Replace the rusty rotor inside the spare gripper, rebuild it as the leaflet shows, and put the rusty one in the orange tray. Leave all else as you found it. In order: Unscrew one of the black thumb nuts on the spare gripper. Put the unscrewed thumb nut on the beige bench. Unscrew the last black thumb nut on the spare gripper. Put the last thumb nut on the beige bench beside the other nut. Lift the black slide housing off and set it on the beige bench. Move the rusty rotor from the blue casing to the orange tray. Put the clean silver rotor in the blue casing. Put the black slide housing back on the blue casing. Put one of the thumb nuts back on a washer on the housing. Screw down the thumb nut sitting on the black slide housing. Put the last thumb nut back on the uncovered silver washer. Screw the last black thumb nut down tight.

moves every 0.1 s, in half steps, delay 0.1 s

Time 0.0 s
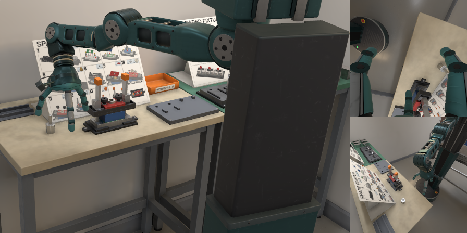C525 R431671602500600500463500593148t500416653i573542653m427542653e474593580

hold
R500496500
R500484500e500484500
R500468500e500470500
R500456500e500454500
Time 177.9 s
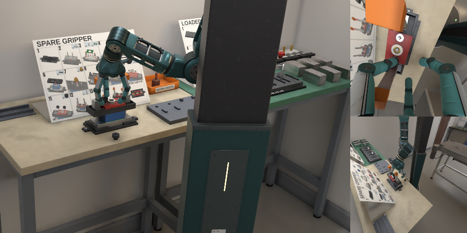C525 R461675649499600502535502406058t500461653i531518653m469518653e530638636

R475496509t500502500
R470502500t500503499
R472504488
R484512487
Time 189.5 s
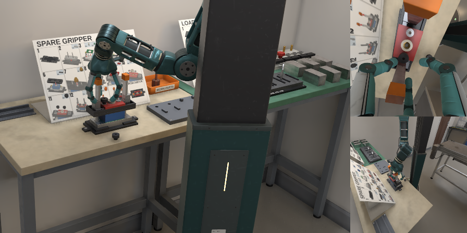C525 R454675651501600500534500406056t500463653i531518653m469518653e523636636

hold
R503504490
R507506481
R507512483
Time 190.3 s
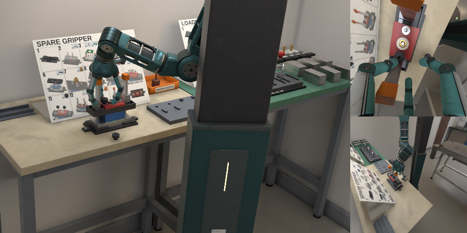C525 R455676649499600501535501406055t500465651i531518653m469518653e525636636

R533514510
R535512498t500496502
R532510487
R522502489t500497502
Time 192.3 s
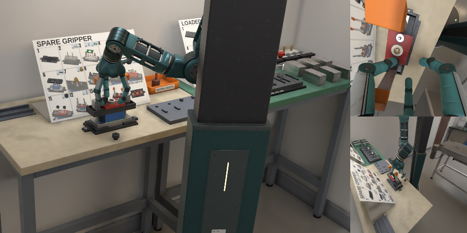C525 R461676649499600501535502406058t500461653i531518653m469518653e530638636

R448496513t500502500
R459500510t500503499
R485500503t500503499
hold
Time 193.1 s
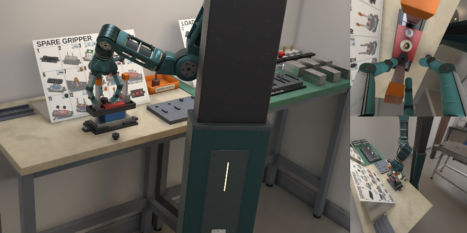C525 R454675651500600500534500406056t500463653i531518653m469518653e523636636

R507506481
R507512486
R505516496
R507516508t500501500
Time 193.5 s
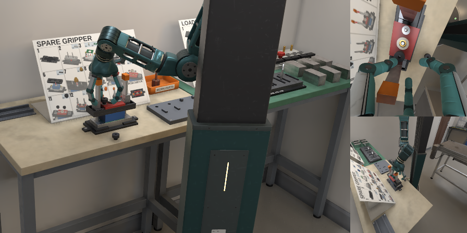C525 R455676649500600501534501406056t500463653i531518653m469518653e524636636

R513516518
R525514517
R535514511
R537512499t500496502
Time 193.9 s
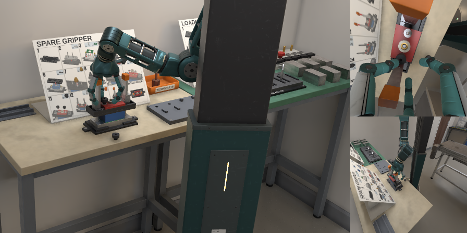C525 R456676651498600501535502406054t500467651i531518653m469518653e528637636

R535510489t500496502
R524502488t500497502
R509494496
R474494507
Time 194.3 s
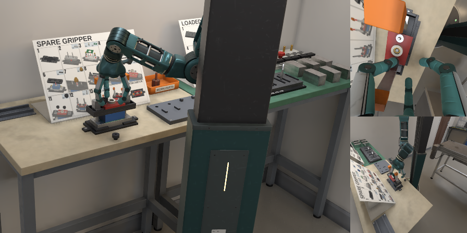C525 R461676649499600501535502406057t500461653i531518653m469518653e530638636

R447496515t500501500
R458500512t500502499
hold
hold
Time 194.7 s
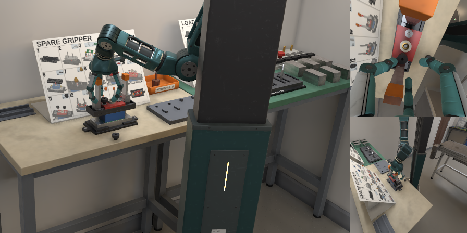C525 R454675651501600500534500406056t500463653i531518653m469518653e523636636

hold
hold
hold
R504498497500494500500t500502500i497498499m503498499
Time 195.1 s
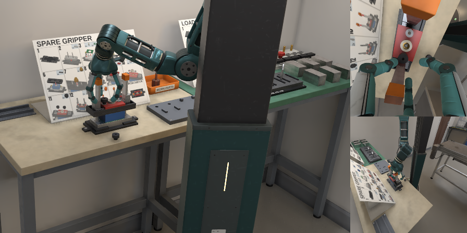C525 R454675651500600500534500406055t500464653i531518653m469518653e523636636

R512498495500486500500t500506499i492495498m508496498
R525496491500478500500t500502499i497498499m503498499
R537498485500474500500t500506498i493496498m507496498
R542500477500470500500t500499501i503502501m497502501
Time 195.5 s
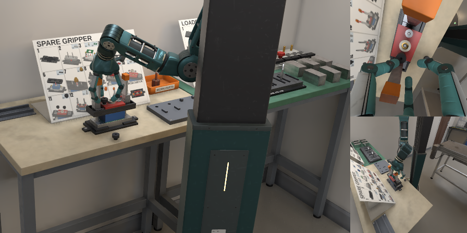C525 R456675650501600500543500410045t500468652i526515652m474515651e527637636

R543506470500468500500m497502501
R536518460500470500500t500497501
R528534451498474499500
R516552452498482499500
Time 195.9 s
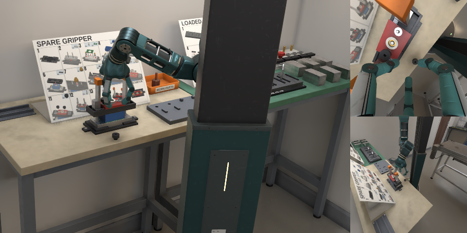C525 R465676644500600501562500422049t500467653i528516652m472516652e538639636

R507566456500488500500
R503566472
R501560489499498502500
R501544498
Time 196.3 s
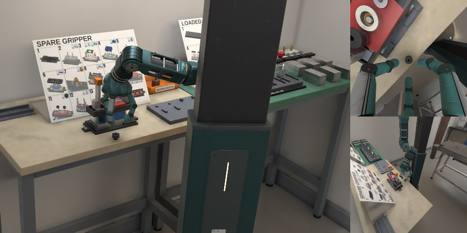C525 R467689635501600501570500428050t500467652i529517653m471517652e543640636

R500526500
R500512500
hold
hold
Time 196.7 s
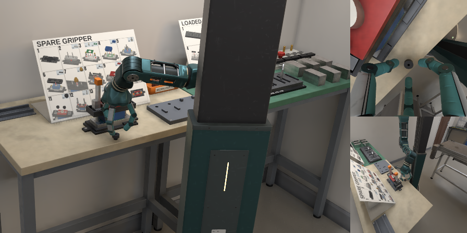C525 R467696635500600500570500428050t500467652i529517653m471517652e544640636

hold
hold
R500514500
R500528500
R500528500
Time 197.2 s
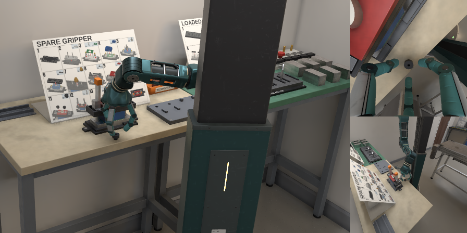C525 R467698634500600500570500428050t500467652i529517653m471517652e544640636

R500520500
R500512500
hold
hold
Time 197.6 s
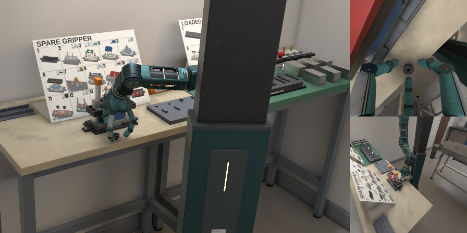C525 R467702634500600500570500428050t500467652i529517653m471517652e544640636

hold
Rt500505500i495497500m504497500
Rt500511500i490494500m509495500
Rt500512500i489494500m510494500
Rt500512500i489494500m510494500
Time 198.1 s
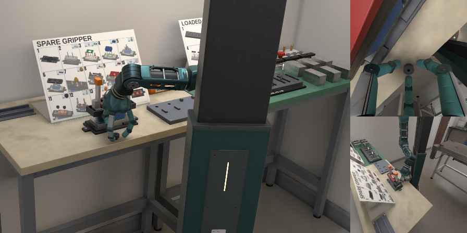C525 R467702634500600500570500428037t500474652i523513653m476514652e544640636

Rt500501500i497499499m502499500
Rt500505498i493496497m506496497
Rt500509496i488493494m511494494
Rt500512495i486492493m514492493
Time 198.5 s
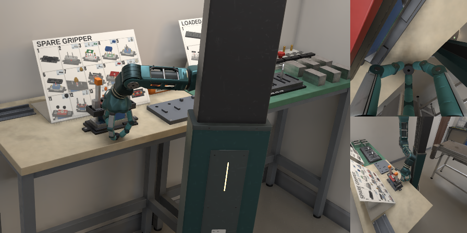C525 R467702634500600500570500428022t500481652i516509652m483510652e544640636

Rt500510496
hold
hold
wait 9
R500482500
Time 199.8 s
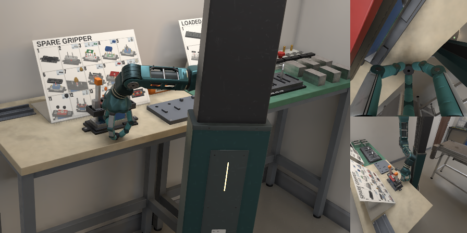C525 R467702634500600500570500428020t500482651i515509651m483510651e544640636

R500462500
R502440501
R503424504
R502416517
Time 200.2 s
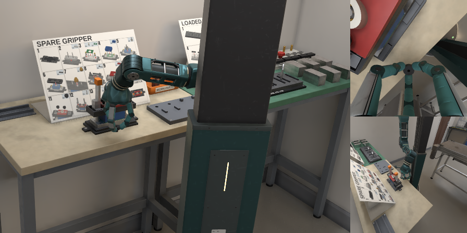C525 R468690635500600500570500428020t500482651i515509651m483510651e544640636

R505418534499504497500
R505430550499512497500
R502446562500516500500
R494468571500522500500
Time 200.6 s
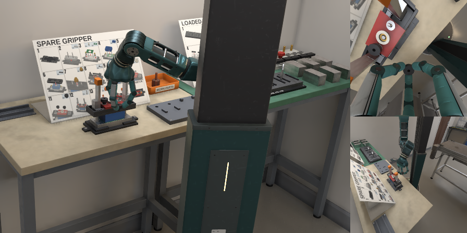C525 R468676643500600500566500425020t500482651i515509651m483510651e542640636

R487486572501528498500
R483496568503530499500i487494493m513493494
R484498561503528499500i487494493m513493494
R490500545502526501500i487494493m513493494
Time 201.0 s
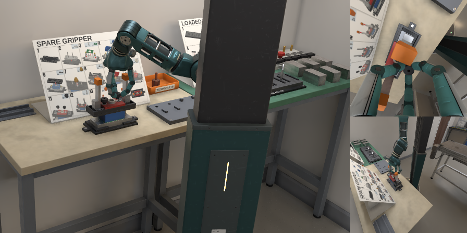C525 R465673659501600500547500412020t500482651i515509651m483510651e535639638

R497500528500522500500i487494494m513493494
R502500514500518500500i487494494m513493494
R503500508502516501500i487494494m513493494
R504500505502516501500i487494493
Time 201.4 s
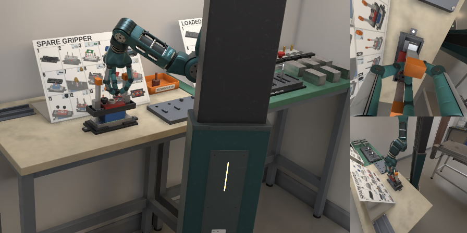C525 R465673663500600500535500406020t500482651i515509652m483510652e532638639

R504500505501516498500i487494493
R503502504501516498500i487494493
R502502505500516500500i487494493
R503500506500516500500i487494493m513493493
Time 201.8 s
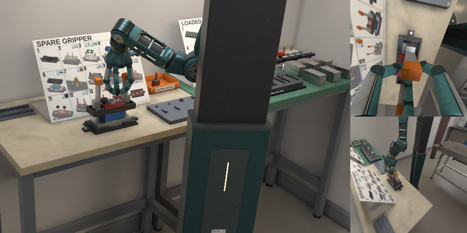C525 R466673664501600500524500403020t500482651i515509651m483510652e531638639

R503500506500514500500i487494493m513493493
R504502505500514500500i487495493m514493493
R504506505500512500500i487495494m513493494
R504512502500508500500i487495494m513493494
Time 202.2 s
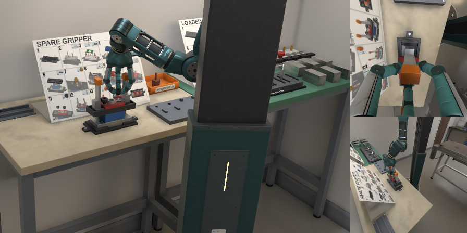C525 R467673666500600500513500401020t500482651i515509651m483510652e530638640

R502514501i487495494m513493494
R500508500i486495493m514493493
Ri486495493m514493493
Ri486495493m514493493
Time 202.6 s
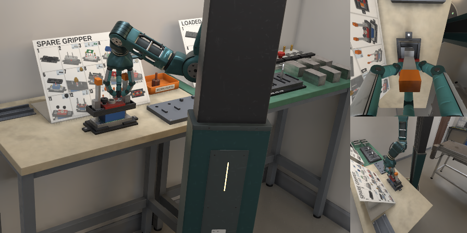C525 R467676666500600500511500401020t500482651i515509651m483510652e531638640

Ri486495493m514493493
Ri486495493m514493493
R500500500i486495493m514494493
Ri486495493m514494493
Ri486495493m514494493
Ri486495493m514494493
R500502500i486495493m514494493
Ri486495493m514494493
R500504500i486495493m514494493
R500504500i486495493m514494493
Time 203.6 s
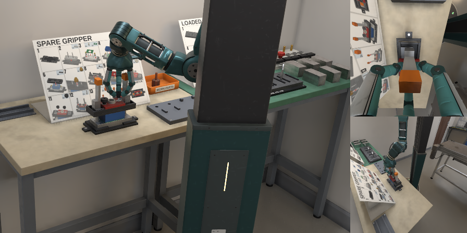C525 R467676666500600500511500401020t500482651i515509651m483510652e531638640

R500506500i486495493m514494493
R500506500i486495493m514494493
R500508500i486495493m514494493
R500508500i486495493m514494493
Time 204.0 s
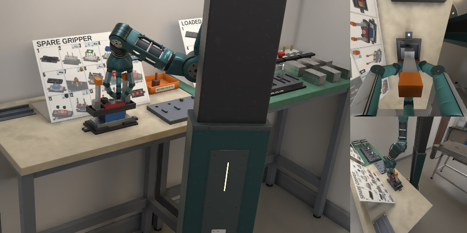C525 R467677666500600500511500401020t500482651i515509651m483510652e531638639

Ri486495493m514494493
Ri486495493m514494493
Ri486495493m514494493
Ri486495493m514494493
Ri486495493m514494493
Ri486495493m514494493
Rt500507497i489497495m510495495
Rt500502499i496499499m504498499
Rt500499500i501500500m499500500
Rt500499500m499501500
R500502500t500498500i501501500m498501500
Rt500498500i502501500m498501500
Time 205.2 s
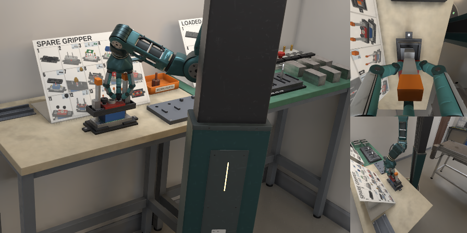C525 R467678666500600500511500401023t500480652i517510652m482510652e531638639

Rt500495500i505503500m496502500
Rt500495500i505503500
Rm497502500
hold
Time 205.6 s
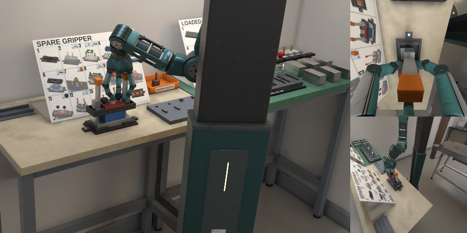C525 R467678666500600500511500401034t500475652i522513652m478513652e532638639

R500498500
R500490500
R500482500
R500476500
R500476500
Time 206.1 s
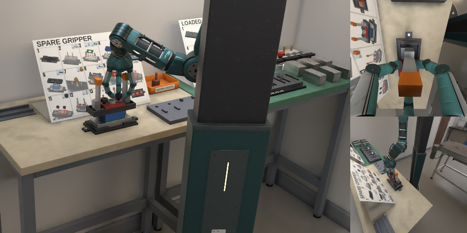C525 R467676666500600500511500401035t500474652i522513652m478513652e531638640

R500484500
Rt500499501
hold
hold
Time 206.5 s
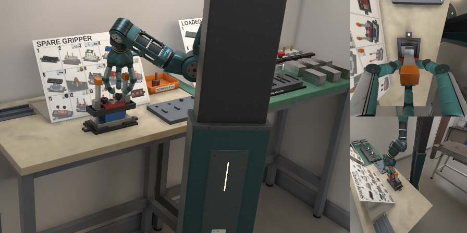C525 R467673666500600500511500401035t500474652i522513652m478513652e530638640

R500500500500494500500t500494500i506503500m494503500
R500500500500488500500t500490500i509505501m491505501
R503500499500484500500
R504500500500482500500i505503500m495503500
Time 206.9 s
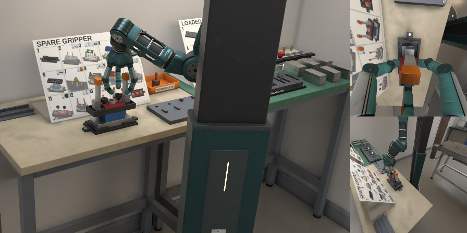C525 R467673666500600500516500401049t500467653i528516653m472516652e531638640

R502500501500482500500
R502500501500482500500
R503500499500480500500
R503500499500480500500
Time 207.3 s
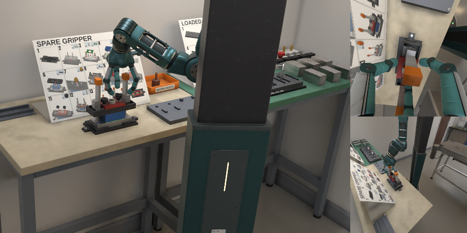C525 R467673666501600500530500405056t500464653i531518652m469518652e533639639

R503498499500482500500
R503500499500482500500
R503500499500480500500
R502500501499480502500
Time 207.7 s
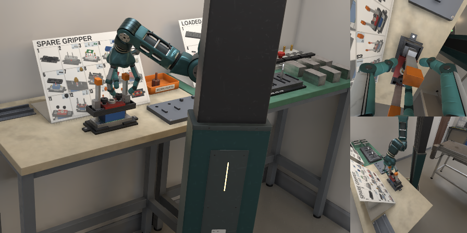C525 R468673666501600500543500410056t500464653i531518652m469518652e535639639

R502498501499482502500
R503500499500482500500
R503500499500480500500
R503500499500480500500
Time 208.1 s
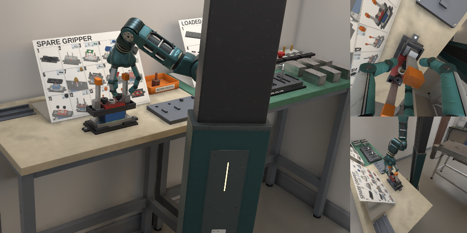C525 R468673666500600500556500417056t500464653i531518652m469518652e538639639

R503500499500482500500
R503500499500482500500
R502498501500480500500
R502500501500480500500
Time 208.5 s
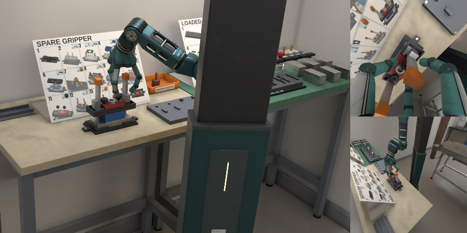C525 R469673666501600500567500426056t500464653i531518652m469518652e540640639

R503500499500482500500
R503500499499482502500
R503500499499482502500
R502500501500480500500
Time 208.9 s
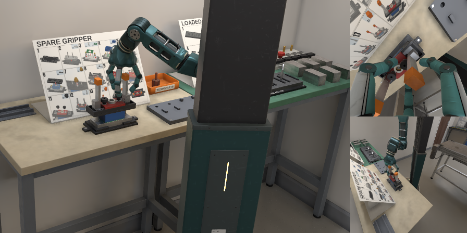C525 R469673666500600500577500436056t500464653i531518652m469518652e542640639

R502498501500482500500
R502500501500484500500
R503504499500488500500
R503508499500492500500
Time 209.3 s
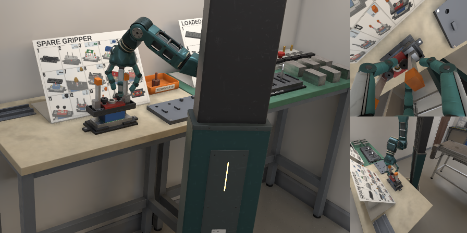C525 R470673666500600500585500447056t500464653i531518652m469518652e543640639

hold
hold
hold
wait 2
R510502472
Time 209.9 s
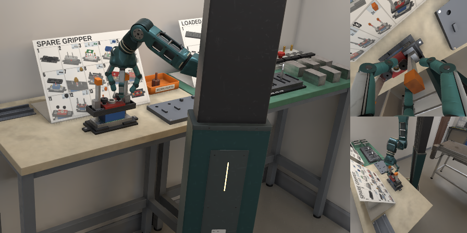C525 R470674666500600500586500449056t500464653i531518652m469518652e544640638

R520504449
R518510462
R506514488
R497510510
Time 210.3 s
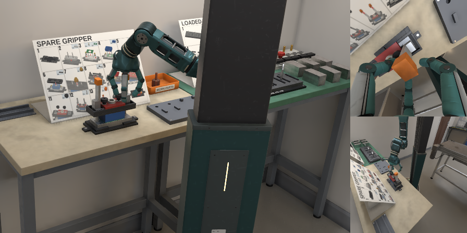C525 R473675659500600501586501449056t500464653i531518652m469518652e548640637

R494510520
R500508527
R511508526
R522508518t500495501
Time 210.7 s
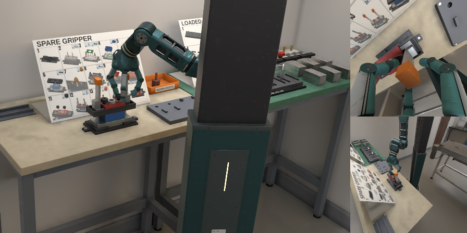C525 R472675662499600501586501449054t500467651i531518652m469518652e548640637

R528506510t500495502
R521498507
R508490502t500498501
R489492494
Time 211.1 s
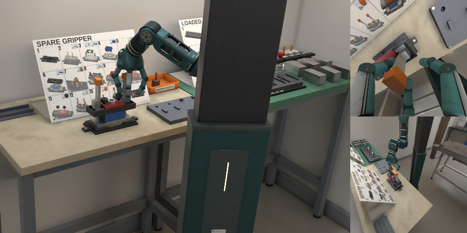C525 R476675664499600500586501449057t500462653i531518652m469518652e551640636

R478496486t500501499
R482502477t500502499
R492504473
R499510481
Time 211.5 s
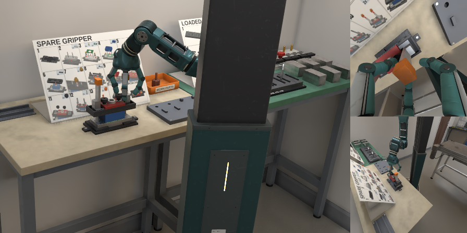C525 R473674659500600500586500449057t500463652i531518652m469518652e548640637

R500514496t500501500
R497510510
R496508521
R502508526
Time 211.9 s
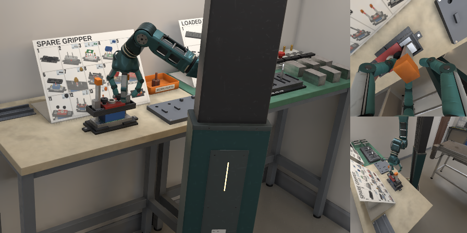C525 R472675660499600501586501449054t500467651i531518652m469518652e548640637

R511508526t500496502
R521508520
R528506512t500495502
R521498507
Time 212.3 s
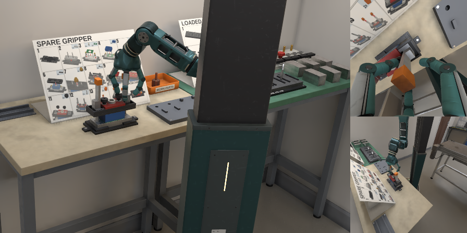C525 R474675663499600501586501449055t500465652i531518652m469518652e549640637

R510492503t500497501
R491492495t500499500
R478496486t500501499
R481500476t500502499
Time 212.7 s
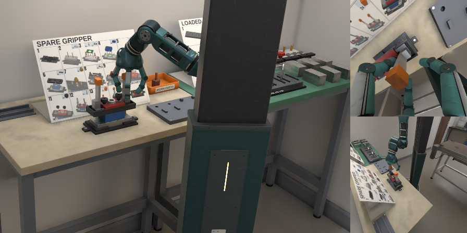C525 R475674663500600500586500449058t500461653i531518652m469518652e550640637

R492504471
R499510481
R500514496t500501500
R497510510
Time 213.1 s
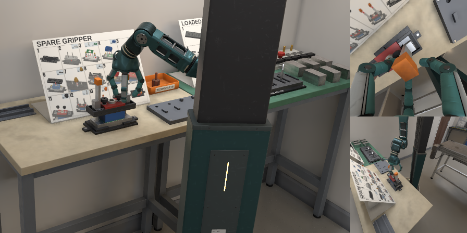C525 R472675659500600501586500449056t500463652i531518652m469518652e548640637

R496510521
R502508526
R513508527t500496502
R521508520
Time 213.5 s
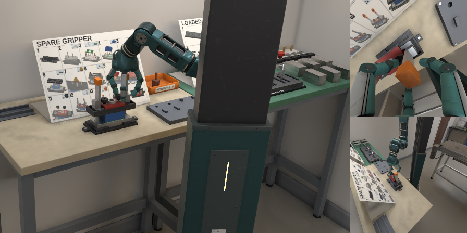C525 R472675662499600501586501449054t500467651i531518652m469518652e548640637

R528506510t500495502
R522498505
R507492504t500498501
R477492509
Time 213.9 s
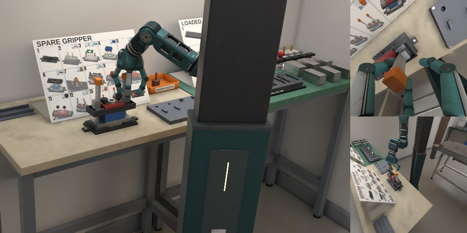C525 R476675664499600501586501449057t500462653i531518652m469518652e551640636

R457496514t500502499
R466498509
R487498504
hold
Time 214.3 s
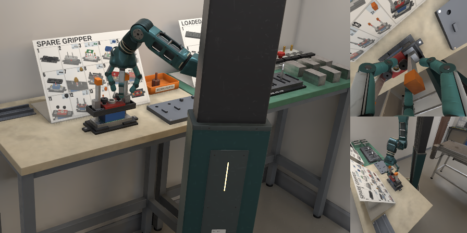C525 R470674665500600500586500449056t500463652i531518652m469518652e544640638

hold
R503500499
hold
R506502485
